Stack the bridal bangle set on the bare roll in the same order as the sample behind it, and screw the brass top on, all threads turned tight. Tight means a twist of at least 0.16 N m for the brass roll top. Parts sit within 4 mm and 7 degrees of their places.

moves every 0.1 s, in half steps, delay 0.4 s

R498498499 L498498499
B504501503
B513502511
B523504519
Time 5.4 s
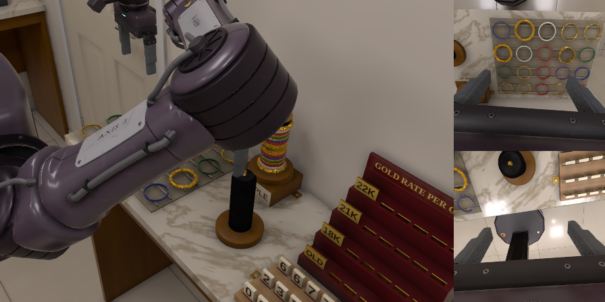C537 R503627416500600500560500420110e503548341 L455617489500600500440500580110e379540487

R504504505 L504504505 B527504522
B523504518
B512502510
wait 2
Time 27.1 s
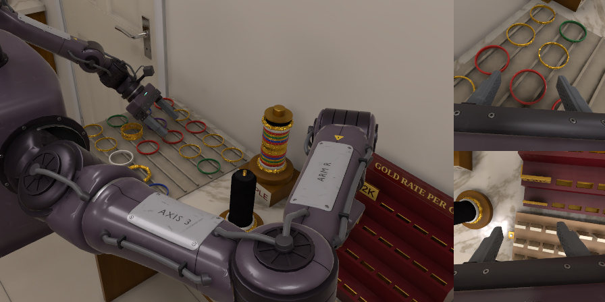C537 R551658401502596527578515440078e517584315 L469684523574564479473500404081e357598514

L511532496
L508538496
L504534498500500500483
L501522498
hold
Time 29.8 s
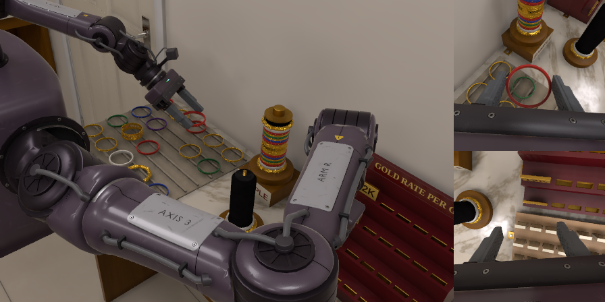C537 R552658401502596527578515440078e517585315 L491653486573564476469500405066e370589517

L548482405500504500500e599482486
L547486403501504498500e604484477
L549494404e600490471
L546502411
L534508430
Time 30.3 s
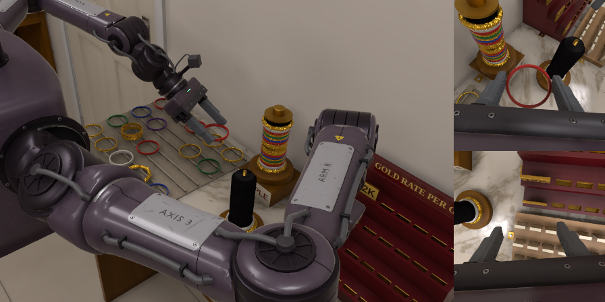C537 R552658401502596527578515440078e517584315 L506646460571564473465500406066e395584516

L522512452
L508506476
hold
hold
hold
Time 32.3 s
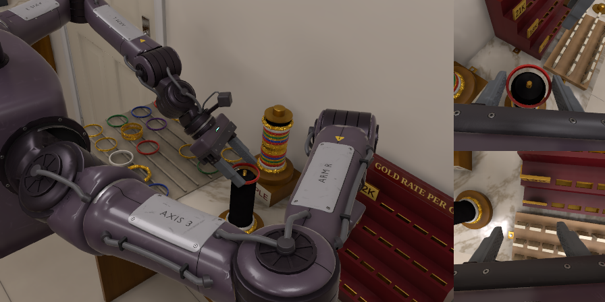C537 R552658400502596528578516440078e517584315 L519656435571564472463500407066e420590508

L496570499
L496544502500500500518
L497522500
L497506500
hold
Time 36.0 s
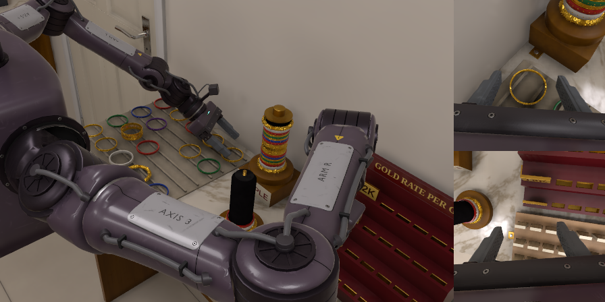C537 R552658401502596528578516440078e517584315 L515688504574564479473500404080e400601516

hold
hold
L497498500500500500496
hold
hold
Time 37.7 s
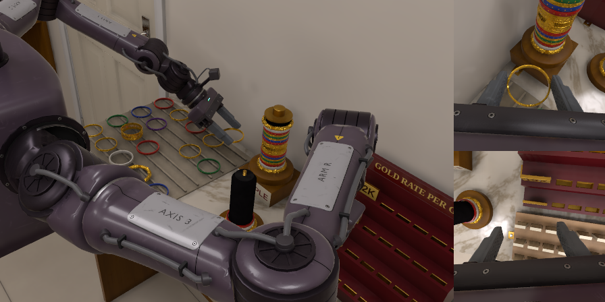C537 R552658401502596528578516440078e517584315 L514665490573564478471500404064e394588517

L501456400500506500500e538472487
L503464398500506500500e550474481
L507472396e557480478
L509482396498504499500e566488473
L512494403
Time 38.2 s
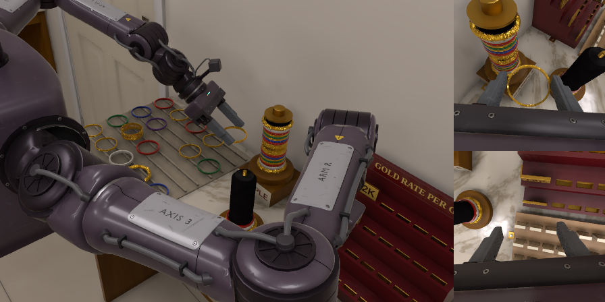C537 R552658401502596527578515440078e517584315 L514649464572564474466500406064e400580515

L513504424
L512512451
L506510479
hold
L496498502
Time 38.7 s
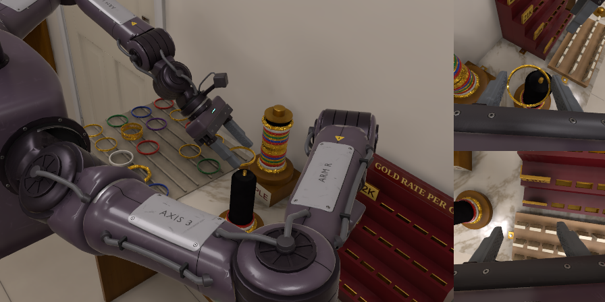C537 R552658400502596528578516440078e517584316 L518646438571564472463500407064e416577508

hold
L497500498
L498514499
L497530500
L496544502
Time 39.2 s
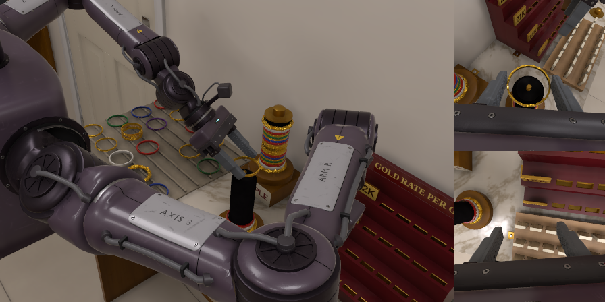C537 R551658401502596527578515440078e517584316 L519648435571564472463500407064e419578506

L496558502
L497576500e518542496
L497588500e520546493
L496592499
L496586499
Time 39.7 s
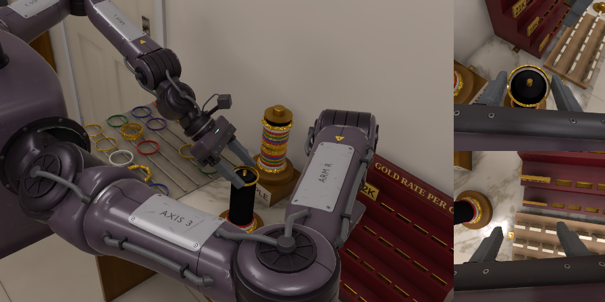C537 R552658401502596528578516440078e517584316 L519657435571564472463500407064e421584507

L494564501
L496542502500500500520
L497520500
L496508499
L497500500
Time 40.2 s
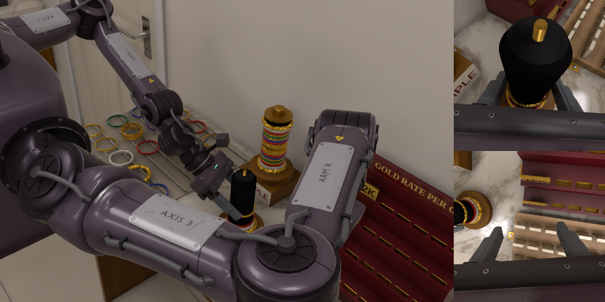C537 R552658401502596528578516440078e517584316 L519680435571564472463500407064e425597505

hold
hold
hold
hold
hold
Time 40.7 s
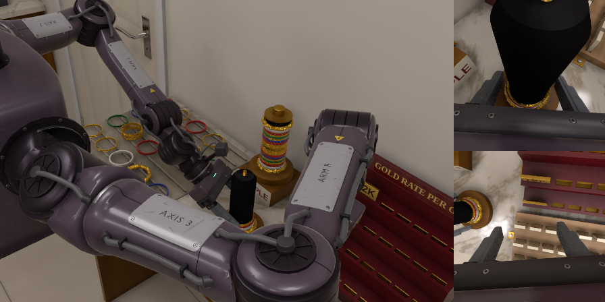C537 R552658400502596528578516440078e517584316 L519684435571564472463500407084e426599504

L482494507
L464490517
L443486534
L430484552500500500497e433476537
L435488571500498500500
L454490586500494500500e415498535
L475498594500492500500e422508526
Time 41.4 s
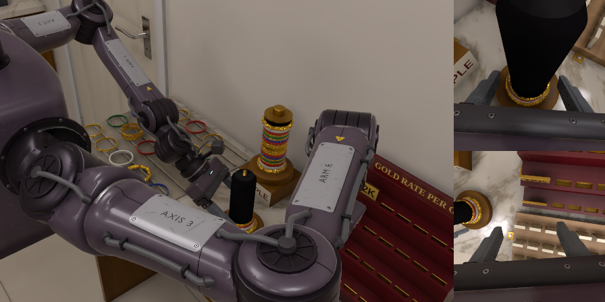C537 R552658400502596528578516440078e517584316 L514682438571564472463500407084e419597509

L489506600500492500500e437508517
L495510602500492500500e443514512
L493512601500492500500e448516508
L485512597500494500500
L480510591500496500500
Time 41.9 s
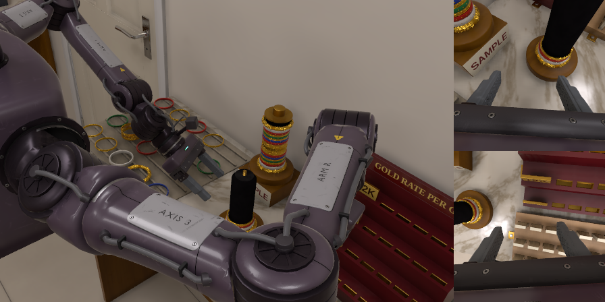C537 R551658401502596528578516440078e517584316 L502680460573564475468500405081e397596517

L479508570
L483504545
L491502521
hold
hold
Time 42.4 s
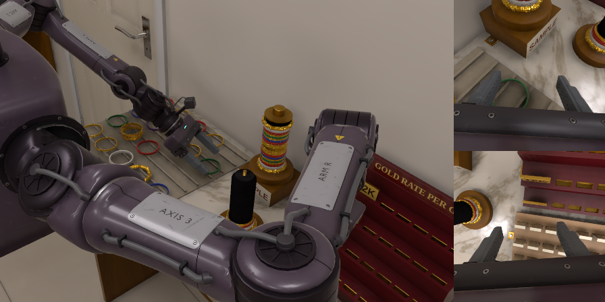C537 R552658401502596528578516440078e517584315 L499684487574564479473500404081e385597518

hold
hold
hold
L502516497
L508534496
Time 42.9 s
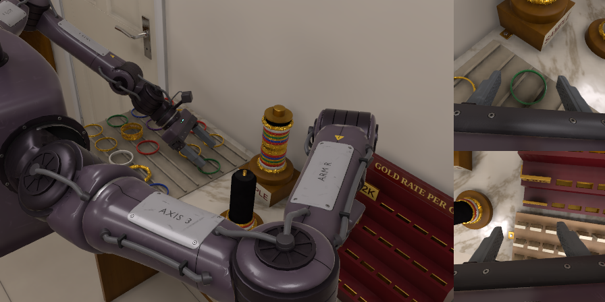C537 R552658401502596528578516440078e517584315 L497684491574564479473500404081e383597518

L508538496
L504534498500500500482
L500520500
L498508499
hold
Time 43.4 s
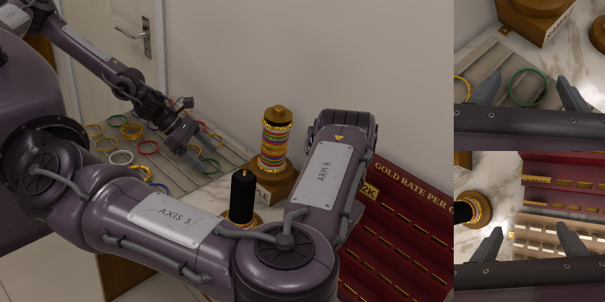C537 R552658401502596528578515440078e517584316 L499690490574564479473500404081e387601518

hold
L497498500
L497498500500500500496
hold
hold
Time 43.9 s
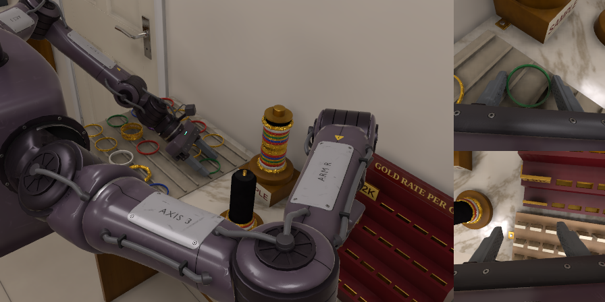C537 R552658401502596528578516440078e517584315 L499693490573564479473500404065e389602517

L497480498
L496460495
L494436488e488466503
L496416479e485458503
L500410467500502500500e484460501
L504410455500504500500e496462499
L509416446500504500500e510464497
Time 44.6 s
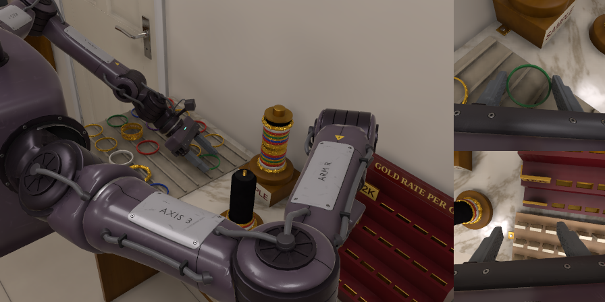C537 R552658401502596527578515440078e517584315 L499685489574564479473500404065e386598518

L512422439500506500500
L515430431500506500500
L519436426500506500500
L521444420500506500500
L525450416500506500500
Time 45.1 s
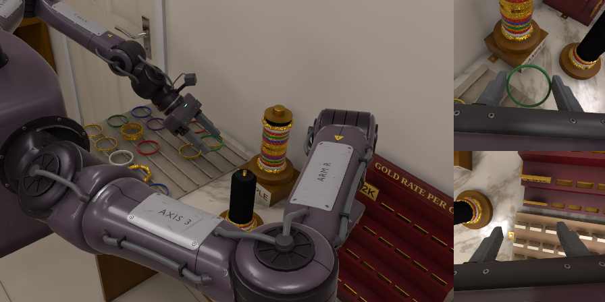C537 R552658401502596527578516440078e517584316 L501662476573564477470500405065e385588518

L529460414e573472481
L533470412501504498500e581476474
L539484414500504497500e584486469
L540496422
L534506443500502500500
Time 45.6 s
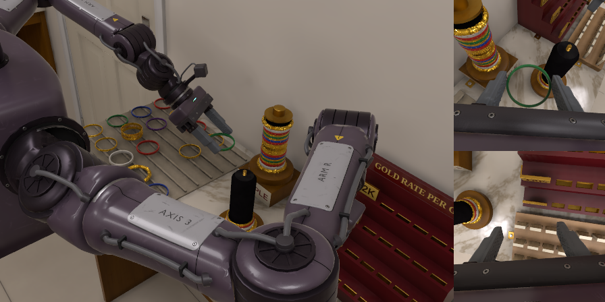C537 R552658401502596528578515440078e517584316 L508647454571565473465500406065e400580514

L523512467
L510506487
L500500497
hold
hold
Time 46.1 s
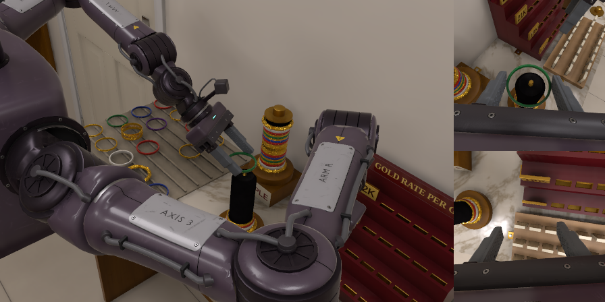C537 R552658400502596528578516440078e517584316 L519647436571565472463500407065e418579507

L497514500
L498530499
L497544500
L498556503
L497572500
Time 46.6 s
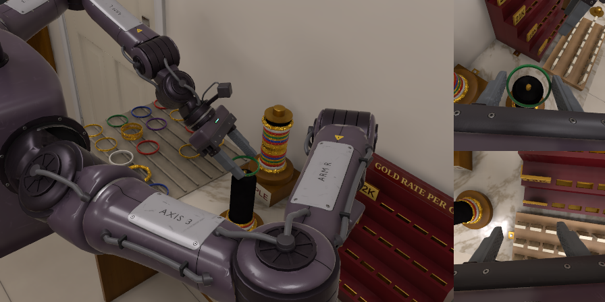C537 R552658401502596528578515440078e517584316 L519649435571565472463500407065e419580507

L496584499e520548493
L497590500e519550492
L497584500e516550492
L496562499
L494540501498500499519
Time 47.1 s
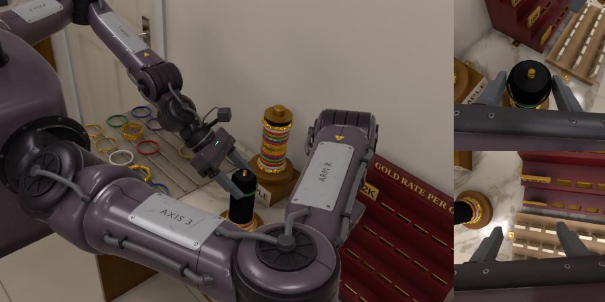C537 R552658401502596527578515440078e517584316 L519667435571565472463500407065e423590506

L496520502
L497506500
hold
hold
hold
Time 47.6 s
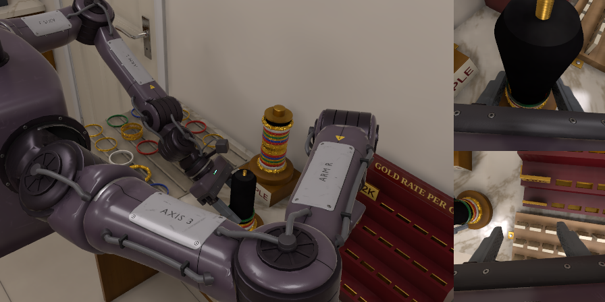C537 R552658401502596528578516440078e517584316 L519682435571564471463500407066e425599505

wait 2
L478494508
L458490521
L437486542
L424484563500498500496
L429488579
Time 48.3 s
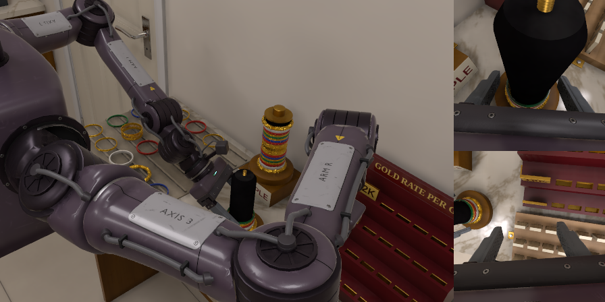C537 R552658401502596528578516440078e517584316 L519682435571564471463500407084e424599506

L439494589500496500500e400496534
L453498597500494500500e400506529
L462502602500494500500e402516515
L468506607500494500500e415512508
L470510608500494500500e435500503
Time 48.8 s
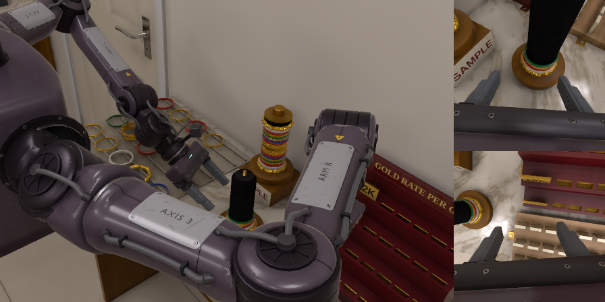C537 R551658401502596528578516440078e517584316 L501679451572564473464500407084e400595516

L471510606500494500500e443502499
Re504500505 L472510605500494500500e445510496
L468512604500494500500e451510495
L465512597
L470510575
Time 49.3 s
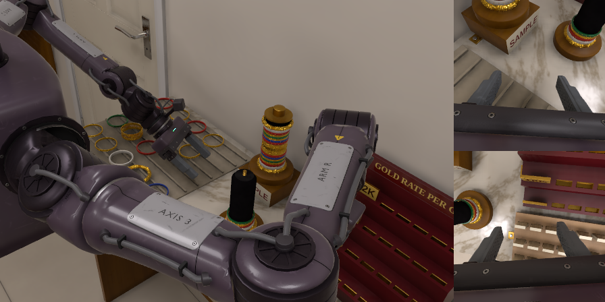C537 R552658401502596528578516440078e517584315 L492681480573564477470500405080e378597518

L478504551
L488502526
hold
hold
hold
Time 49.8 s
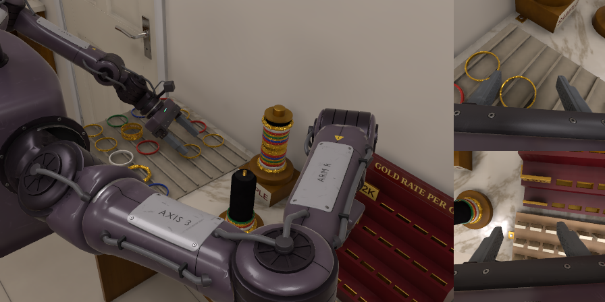C537 R551658401502596527578515440078e517585315 L484684505574564479473500404080e368598517

hold
hold
L498498496
hold
hold
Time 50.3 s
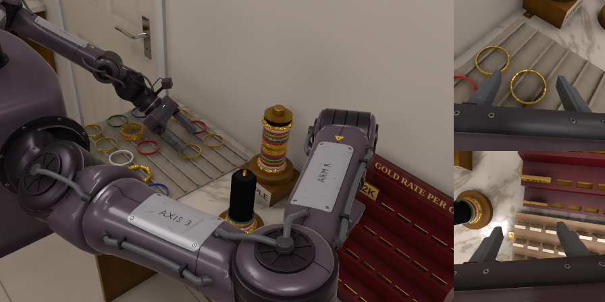C537 R552658401502596527578515440078e517585315 L483684507574564479473500404080e367598516

hold
L504516498
L511534496
L510540497
L506534499500498500482
L500520497
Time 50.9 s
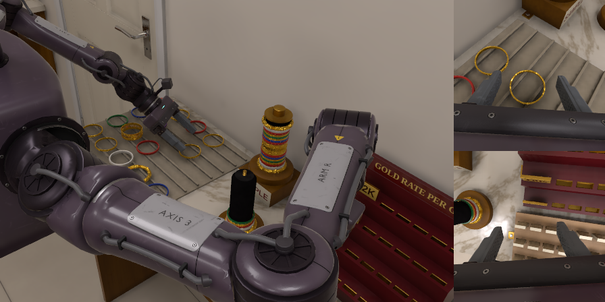C537 R551658401502596528578515440078e517585316 L484685507574564479473500404080e368599517

L498508499501500498500
hold
hold
hold
L497498500500500500497
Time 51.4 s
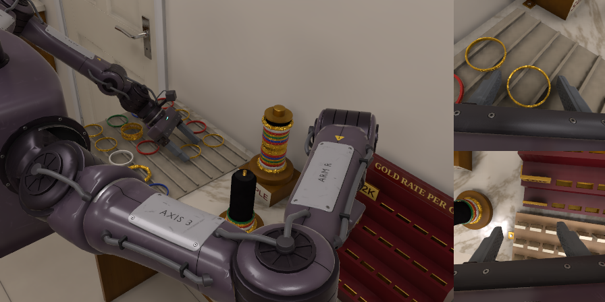C537 R552658401502596527578515440078e517585315 L485693506574564479473500404080e373602517

hold
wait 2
L500478497
L499456494
L505430486
L510414475e487464500
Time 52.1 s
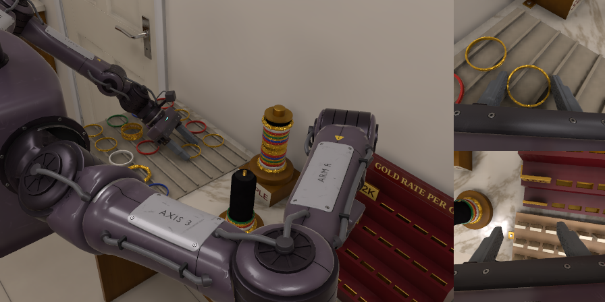C537 R552658401502596527578515440078e517585315 L485693506574564479473500404063e373602517

L516408459500502500500
L523414447
L528420438500504500500
L531428430500506500500
L534436423
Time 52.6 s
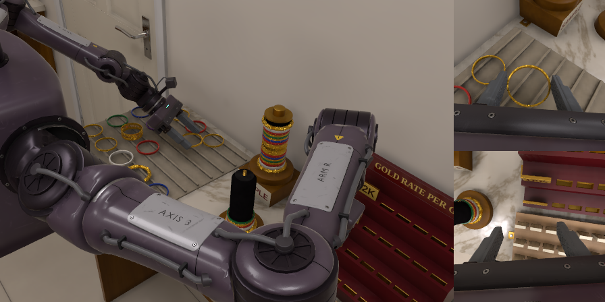C537 R551658401502596527578515440078e517585315 L487677502574564479473500404063e368595517

L535444418500504500500
L536452414500506500500e562472502
L537456413500506500500e572470498
L540462409500506500500e578476494
L541468408500504500500e584482489
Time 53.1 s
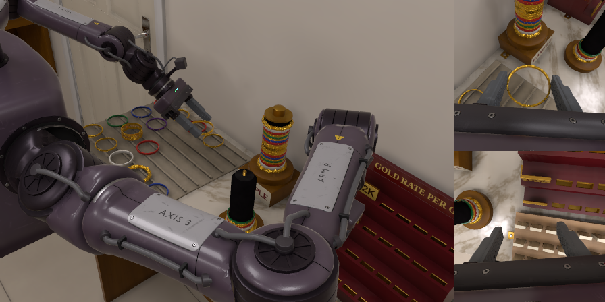C537 R552658401502596527578515440078e517585316 L496657484573564477470500405063e376589518

L541476408500504500500e589482483
L541482408498504499500
L541490408
L537500413500502500500
L527508432
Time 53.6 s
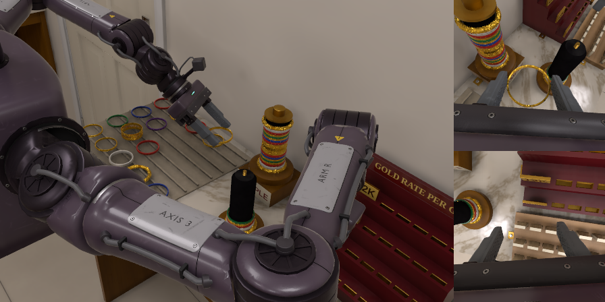C537 R552658401502596527578515440078e517585315 L508647459572565473465500406063e398582515

L517512455
L506508479
hold
L496498502
hold
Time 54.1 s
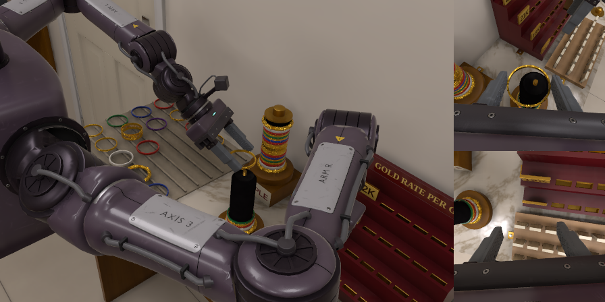C537 R552658400502596528578516440078e517585316 L518647437571565472463500407063e418583508

hold
hold
hold
hold
L496498502
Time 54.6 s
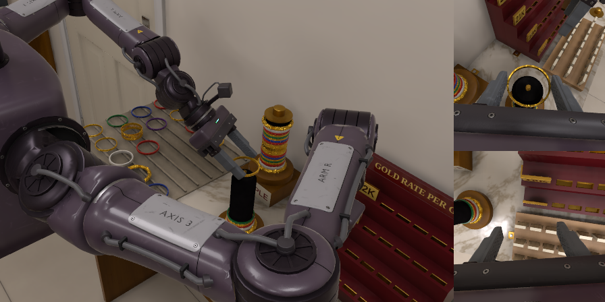C537 R552658401502596528578515440078e517585316 L519647435571564472463500407063e419583508

hold
hold
hold
L497512500
L496528499e506512499
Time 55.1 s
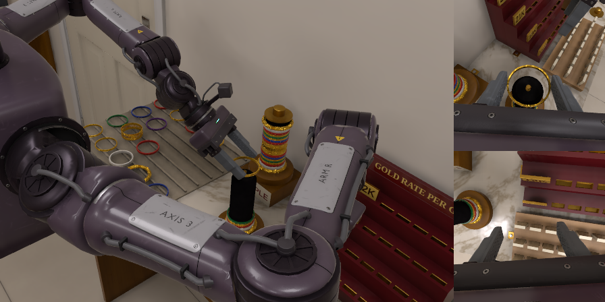C537 R552658401502596528578516440078e517585315 L519647435571564472463500407063e419583508

L497542500e510518497
L497552500
L497570500
L497582500
L497586500
L497580500
